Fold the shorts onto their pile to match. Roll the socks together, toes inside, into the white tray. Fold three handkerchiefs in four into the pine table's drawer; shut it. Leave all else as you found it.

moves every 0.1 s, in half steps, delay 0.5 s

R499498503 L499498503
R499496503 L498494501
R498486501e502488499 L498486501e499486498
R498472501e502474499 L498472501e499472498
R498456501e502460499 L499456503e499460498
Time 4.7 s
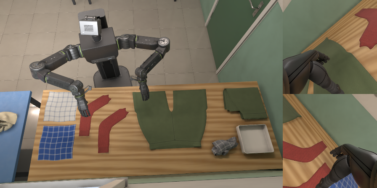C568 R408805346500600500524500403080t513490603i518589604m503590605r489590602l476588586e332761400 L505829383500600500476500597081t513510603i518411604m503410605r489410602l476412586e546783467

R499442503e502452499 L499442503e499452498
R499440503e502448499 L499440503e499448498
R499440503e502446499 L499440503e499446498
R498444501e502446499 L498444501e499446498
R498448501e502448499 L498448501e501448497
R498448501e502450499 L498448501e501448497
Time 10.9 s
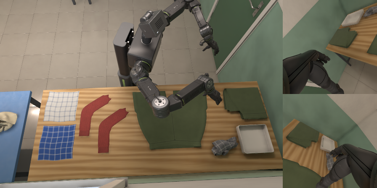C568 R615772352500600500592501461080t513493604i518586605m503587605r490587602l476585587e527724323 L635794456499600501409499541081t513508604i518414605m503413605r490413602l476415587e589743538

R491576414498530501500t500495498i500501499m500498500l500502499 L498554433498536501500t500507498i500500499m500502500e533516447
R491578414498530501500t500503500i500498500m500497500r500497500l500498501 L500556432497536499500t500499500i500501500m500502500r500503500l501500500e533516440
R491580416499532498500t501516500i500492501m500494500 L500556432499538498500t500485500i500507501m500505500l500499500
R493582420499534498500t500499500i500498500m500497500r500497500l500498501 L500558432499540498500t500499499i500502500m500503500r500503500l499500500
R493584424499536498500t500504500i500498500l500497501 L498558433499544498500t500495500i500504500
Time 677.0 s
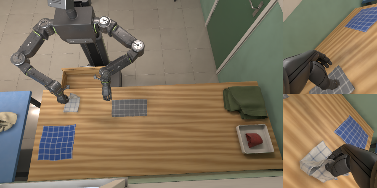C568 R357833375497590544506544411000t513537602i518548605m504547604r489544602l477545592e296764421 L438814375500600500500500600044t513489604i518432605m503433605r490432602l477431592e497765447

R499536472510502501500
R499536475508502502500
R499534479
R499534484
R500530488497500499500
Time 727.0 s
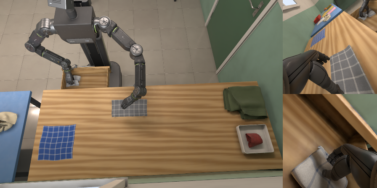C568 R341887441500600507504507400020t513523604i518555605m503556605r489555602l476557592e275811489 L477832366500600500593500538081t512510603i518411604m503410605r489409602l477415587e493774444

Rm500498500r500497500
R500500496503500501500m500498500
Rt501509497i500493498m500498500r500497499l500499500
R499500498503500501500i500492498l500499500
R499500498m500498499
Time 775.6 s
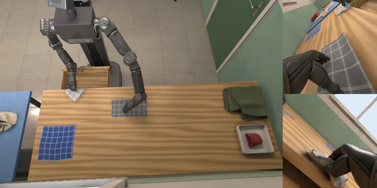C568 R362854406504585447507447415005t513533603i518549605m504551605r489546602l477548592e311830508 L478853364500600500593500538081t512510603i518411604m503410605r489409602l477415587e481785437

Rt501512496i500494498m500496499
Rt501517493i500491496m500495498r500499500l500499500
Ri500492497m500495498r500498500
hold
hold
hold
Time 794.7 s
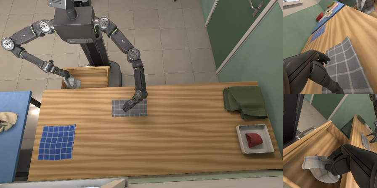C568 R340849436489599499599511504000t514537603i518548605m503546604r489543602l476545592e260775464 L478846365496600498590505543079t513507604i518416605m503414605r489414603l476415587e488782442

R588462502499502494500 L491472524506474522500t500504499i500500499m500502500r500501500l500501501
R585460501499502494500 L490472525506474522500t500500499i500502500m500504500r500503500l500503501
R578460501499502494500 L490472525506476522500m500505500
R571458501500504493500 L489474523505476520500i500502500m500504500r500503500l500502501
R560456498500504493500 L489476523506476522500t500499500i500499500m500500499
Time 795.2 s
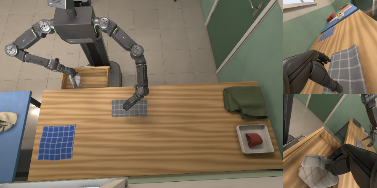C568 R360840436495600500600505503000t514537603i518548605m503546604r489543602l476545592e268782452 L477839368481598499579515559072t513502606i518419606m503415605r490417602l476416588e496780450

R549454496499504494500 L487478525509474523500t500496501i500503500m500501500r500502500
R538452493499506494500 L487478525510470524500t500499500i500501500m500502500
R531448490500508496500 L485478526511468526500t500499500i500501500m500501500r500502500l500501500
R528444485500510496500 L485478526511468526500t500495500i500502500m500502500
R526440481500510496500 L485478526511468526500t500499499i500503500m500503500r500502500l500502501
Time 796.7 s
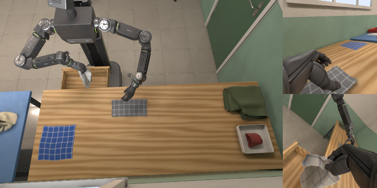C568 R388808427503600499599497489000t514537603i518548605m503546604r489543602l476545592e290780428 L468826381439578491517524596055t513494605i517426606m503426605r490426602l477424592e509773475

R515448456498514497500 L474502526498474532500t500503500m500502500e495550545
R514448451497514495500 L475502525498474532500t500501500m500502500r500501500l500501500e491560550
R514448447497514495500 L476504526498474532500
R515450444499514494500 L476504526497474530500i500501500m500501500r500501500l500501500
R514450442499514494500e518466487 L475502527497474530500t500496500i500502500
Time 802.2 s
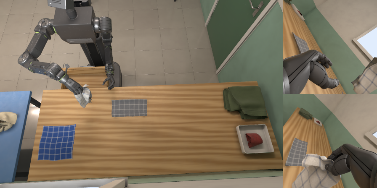C568 R404768366515598490583482447000t513537603i518548605m503547604r489543602l476545592e316756414 L433828402447479417416500554040t513487605i517435606m503434605r490434602l477432592e425829523

L520456483519530507500t500499500i500501500r500501500l500501500
L521454480520532509500m500501500
L520450478521532508500l500501500
L518448480521532508500
L515450479521532508500t500499500i500501500r500501500
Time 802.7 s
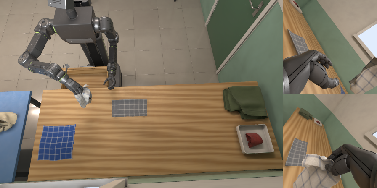C568 R404768366515598490583482447000t513537603i518548605m503547604r489543602l476545592e316756414 L435823400439484423423493563038t513486605i517435606m503435605r490435603l477433592e440829523

L511450479521532508500m500501500
L507452477521532508500i500501500l500501500
L502452477521530508500t500499500
L501454476519530507500i500501500r500501500
L500454477519528507500m500501500
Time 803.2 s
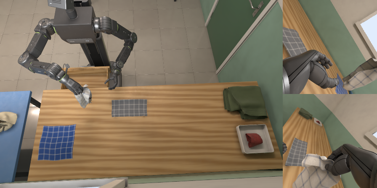C568 R404768366515598490583482447000t513537603i518548605m503547604r489543602l476545592e316756414 L438813396423489437440478577037t513485605i517436606m503436605r490436603l477434592e479819513

L500454477518526506500t500499500i500501500l500501500
L498454478518524506500
L498456478516524507500t500499500m500501500r500501500
L498458478516524507500
L498458478516526507500
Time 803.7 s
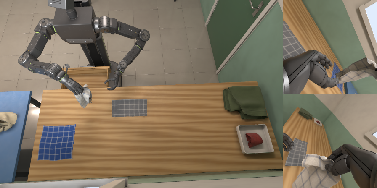C568 R404768366515598490583482447000t513537603i518548605m503547604r489543602l476545592e316756414 L439803391410492457463461584034t513484605i517438606m503437605r490437603l477435592e508787492

L495456477518528506500t500499500l500501500
L493456474521532508500e492480453
L487454471524536509500t500499500i500501500m500501500r500501500e487502449
L483454468526538508500e481512439
L473452465524538509500t500497500i500502500l500501500e474506424
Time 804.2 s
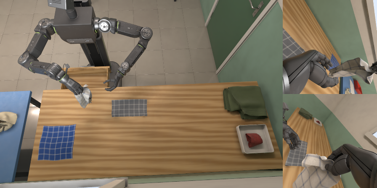C568 R404768366515598490583482447000t513537603i518548605m503547604r489543602l476545592e316756414 L438795386405491471479450584033t513484605i517438606m503438605r490438603l476436592e511772483

L459448464524536509500t500499500m500501500e467506417
L447450467521534508500t500499500r500501500
L445460475516526507500
L448472488510516505500e470516448
L455480495505508504500
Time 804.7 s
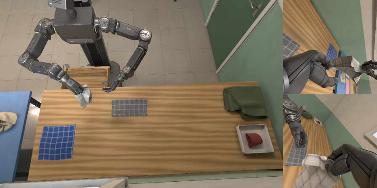C568 R404768366515598490583482447000t513537603i518548605m503547604r489543602l476545592e316756414 L436785381401487493503437577031t513483605i517439606m503439605r490439603l476437592e510768473

L459486502
L463490504
L464490506
L464492506
L466492507
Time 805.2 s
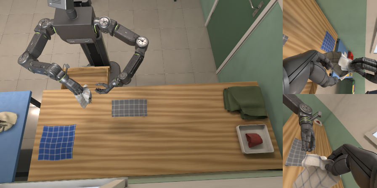C568 R404768366515598490583482447000t513537603i518548605m503547604r489543602l476545592e316755414 L427777375402482511521428566028t513481605i517440606m503440605r490440602l476437592e503769458

L468494508
L470494509
L472494508
L474494507
L475496506
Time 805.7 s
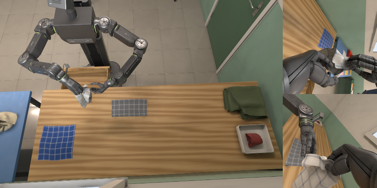C568 R404768366515598490583482447000t513537603i518548605m503547604r489543602l476545592e316755414 L419775375403481512522428565028t513481605i517440606m503440605r490440602l476437592e501770454

L478496506
L483496506
L487496506
hold
hold
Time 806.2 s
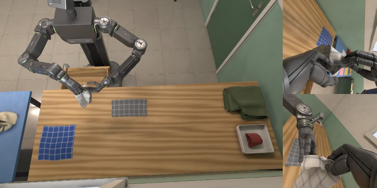C568 R404768366515598490583482447000t513537603i518548605m503547604r489543602l476545592e316755414 L413774377403481512522428565028t513481605i517440606m503440605r490440602l476437592e500770452

hold
hold
hold
hold
L497498502
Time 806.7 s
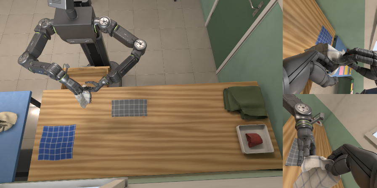C568 R404768366515598490583482447000t513537603i518548605m503547604r489543602l476545592e316755414 L411774377403481512522428565028t513481605i517440606m503440605r490440602l476437592e500769452

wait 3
Lt500498500i500502500r499504500l501505500
Lt500493499i500504499m500502500r499506500l501507500
L498498501t500499500i500501500m500501500r500503500l500504500
Lt500495499i500503500m500502500r500504500l500504500
Lt500499500i500501500m500502500r500501500l500501500
L498498501m500501500r500503500l500503500
Lt500494499i500503499m500502500r500502500
Lt500498500i500503500m500504500r500501500l500501500
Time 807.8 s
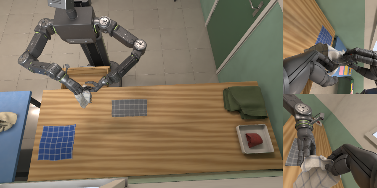C568 R404768366515598490583482447000t513537603i518548605m503547604r489543602l476545592e316755414 L410774377403481512522428565026t513480605i517442605m503440605r489443603l477441592e499769451

Lt500497499i500502500m500501500r500502500l500502500
Lt500501501i500500501m500502500r500499500l500499500
Lt500499500i501500500r500503500l500502500
Lt500494498i500503499m500502499l500502500
Lt500499500i500503500m500504500r500501500l500501500
Lt500498500i500502500m500501500r500502500l500503500
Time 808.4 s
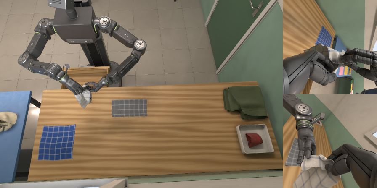C568 R404768366515598490583482447000t513537603i518548605m503547604r489543602l476545592e316755414 L411774377403481512522428565015t513473604i517446605m504445605r489447603l477446592e499769451

Lt500495499i500503499m500501500
Lt501487496i500507498m500503499r500503500l500503500
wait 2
Li500504499m500502499r500502500l500502500
Lt501495499
Lr500502500
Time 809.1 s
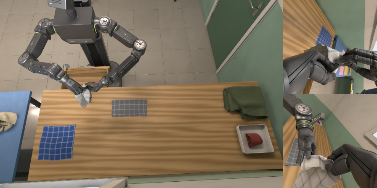C568 R404768366515598490583482447000t513537603i518548605m503547604r489543602l476545592e316755414 L411774377403481512522428565007t513469603i518450604m504448605r489451603l477450592e499769451

Lt501495498i499505498m500501500l500501500
Lt501495498m500502500r500502500l500501500
Lt501495498i499506498
hold
Ll500501500
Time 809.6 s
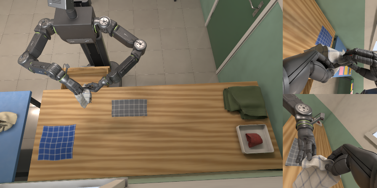C568 R404768366515598490583482447000t513537603i518548605m503547604r489543602l476545592e316755414 L411774377403481512522428565000t513462601i518453604m504451604r489453603l476452592e499769451

Lt501494498i500506498
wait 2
Lm500502500r500501500l501501500
hold
Lt501494497i500507498
hold
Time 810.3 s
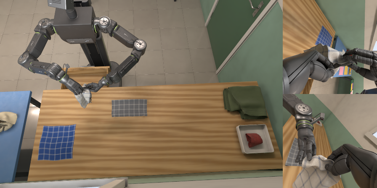C568 R404768366515598490583482447000t513537603i518548605m503547604r489543602l476545592e316755414 L411774377403481512522428565000t513461602i517453604m503453604r489456603l476454592e499769451

Lt501493497
hold
Ll500501500
Lr500501500
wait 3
Rt501507497i499493498m500498500r500501500l500501500 Lm500502499
Rt500498500i499498499m500501500r500505500l500504500
R497498502t499492502i500501500m500503501r500506500l500506500 L498496501
R497496502t499490502i500503500m500505501r500507500l500506500
Rt500490502i500504501m500505501r500505500l500505500
R498496501t500495500r500504500l501504500 L498496504
R498496501t500497500i500503500m500503500r500503500l501504500 L498496504
hold
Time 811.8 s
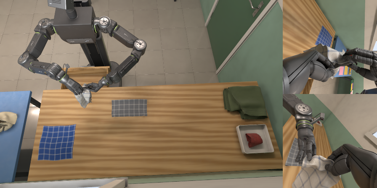C568 R404768366515598490583482447000t513535603i517548605m503547604r489547602l476548592e316755414 L411774377403481512522428565000t513461602i518454605m503454604r489457603l477456592e499769451

R496496500t500497500i500503500m500503500r500503500l500504500 L499496503
R496496500i500503500
R496494500t500496500i500504500m500504500r500504500l500504500 L498494501
R496494500m500502500l500502500 L498494501
R493494500t500496500i500504500m500504500r500504500l500504500 L499494503
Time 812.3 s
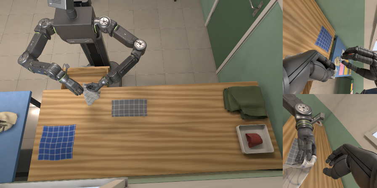C568 R404767366515598490583482447014t513526604i518552606m503553605r489553602l477554592e316755414 L411773377403481512522428565000t513461602i518454605m503454604r489457603l477456592e499769451

R487492498502502499500l500502500 L499492503498502497500
R465484493507506496500t500496500i500504500m500504500r500504500l500504500 L503490501495504491500
R443478491514510492500i500502500m500502500r500502500l500502500 L503486498492504486500
R420474488516512488500t500496500i500503500m500504500r500504500l500504500 L505484497491506485500
R411476489518514487500m500502500r500502500e447502516 L504482495487506482500
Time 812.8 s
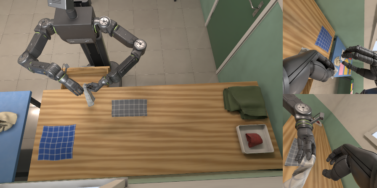C568 R404766365515598490583482447022t512522604i518557605m503557605r489557602l477559592e316755414 L411773377403481512522428565000t513461602i518454605m503454604r489457603l477456592e499769451

R419484494518514484500i500502500m500502500r500502500e448502518 L502484496484510477500e491478485
R432494497520516483500m500501500e454512517 L501484494479512470500e487472480
R444504501521518480500e454520517 L501484494476514465500e487462480
R448516504521518480500e457526517 L500488496475514464500
R450522507519516481500 L497488495475514466500
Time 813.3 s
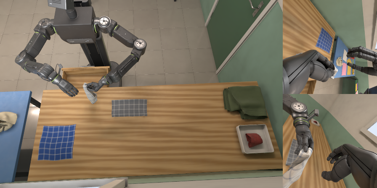C568 R392762363520598498578482440033t512517604i518562605m503562605r489563602l477564592e309755416 L412770376402490516518430569000t513461602i518454605m503454604r489457603l477456592e499766450

R452526511517516482500 L497490495477512470500
R456532513517514485500 L497490495480512472500
R459536514515512486500 L498490497481510474500
R462540514515512486500 L500492496483510476500
R463542516513510487500 L500492496484510477500
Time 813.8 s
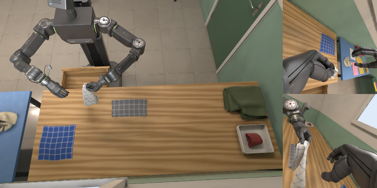C568 R380764363534594508567482428035t512516604i518563605m503563605r489563602l477565592e298759420 L413769375405516525510438578000t513461602i518454605m503454604r489457603l477456592e497760446

R466544517513510487500 L498492497485510479500
R469546519512510488500 L497492495485508479500
R473546517512510488500 L497492495485508479500
R477544516513510490500 L498492497485508479500
R482544516514510489500 L498494497485508479500
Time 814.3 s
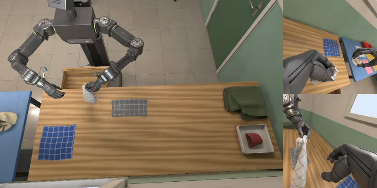C568 R372771365545588515558484420035t512516604i518563605m503563605r489563602l477565592e289766425 L413768373412538529506448585000t513461602i518454605m503454604r489457603l477456592e494756443

R486542516513512487500 L498494497484508477500
R491542515512512485500 L498494497483510476500
R492540514512514485500 L496492498483510476500
R497538514509514485500 L496492498481510474500e483470487
R497540514508516483500 L495492496480512472500
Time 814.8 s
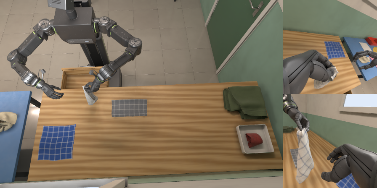C568 R367780368553583518552486415035t512516604i518563605m503563605r489563602l477565592e283771431 L412767372420552529504456590000t513461602i518454605m503454604r489457603l477456592e492753441

R499542514508516483500 L495492496479512470500
R499544514510518482500 L495492496479512470500
R499544514510518482500 L496494498478512469500
R499546514509518480500 L495492496478512469500
R499546514507518481500 L494494499478512469500
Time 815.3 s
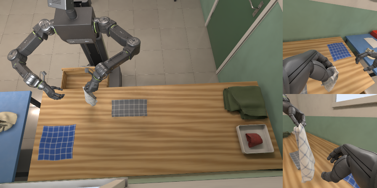C568 R365788371563575520542489410035t512516604i518563605m503563605r489563602l477565592e278777436 L412767371433569527503467594000t513461602i518454605m503454604r489457603l477456592e489749439

R501544513507518481500 L492492498479512470500
R501542513508516483500 L494494499480512472500
R501542513508516483500 L494496499480512472500
R502540511507516484500 L494496499481510474500
R502536511508516486500m500499500 L494496499483510476500
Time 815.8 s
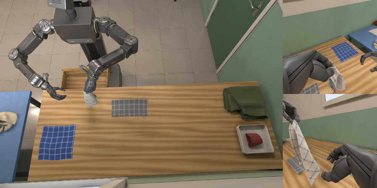C568 R365798373575565515528491404035t512516604i518563605m503563605r489563602l477565592e275782442 L412766369453586520506480598000t513461602i518454605m503454604r489457603l477456592e486743437

R502532511506514487500 L494496499485508479500
R502528511504512488500 L497496499486508481500
R502524511504508491500 L498496501488506484500
R502518508505506492500 L498496501490506487500
hold
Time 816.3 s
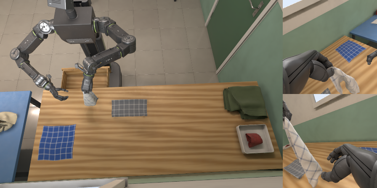C568 R366806375584554509515493401035t512516604i518563605m503563605r489563602l477565592e273787448 L411765368473596511512492599000t513461602i518454605m503454604r489457603l477456592e483739435

hold
hold
hold
hold
hold
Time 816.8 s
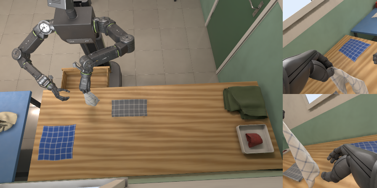C568 R366812376588547505508496400034t512516604i518563605m503562605r489563602l477565592e273791451 L411765367486599503516499599000t513461602i518454605m503454604r489457603l477456592e481737435

L504500502
hold
hold
hold
hold
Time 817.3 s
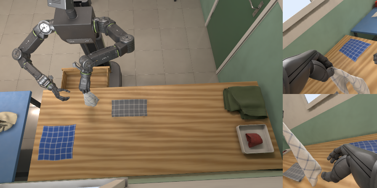C568 R366812376588547505507497400034t512516604i518563605m503562605r489563602l477565592e273791451 L411765367486599502517500599000t513461602i518454605m503454604r489457603l477456592e480736435

hold
hold
hold
hold
hold
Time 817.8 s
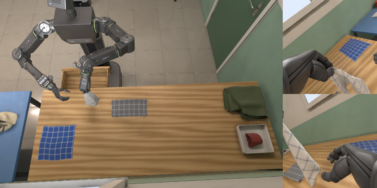C568 R366812376588547505507497400034t512516604i518563605m503562605r489563602l477565592e273791451 L411765367486599502517500599000t513461602i518454605m503454604r489457603l477456592e481737435

hold
hold
hold
hold
hold
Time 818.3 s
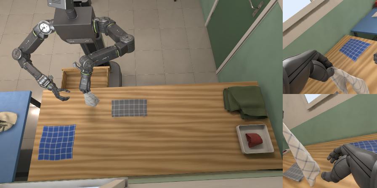C568 R366812376588547505507497400034t512516604i518563605m503562605r489563602l477565592e273791451 L411765367486599502517500599000t513461602i518454605m503454604r489457603l477456592e481737435

hold
hold
hold
hold
hold
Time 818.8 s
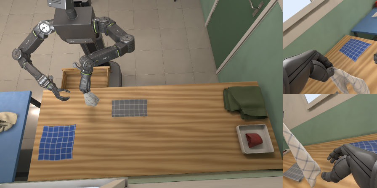C568 R366812376588547505507497400034t512516604i518563605m503562605r489563602l477565592e273791451 L411765367486599502517500599000t513461602i518454605m503454604r489457603l477456592e481737435

hold
hold
L500498504503506498500
L500500504504514495500
L499500503507522493500
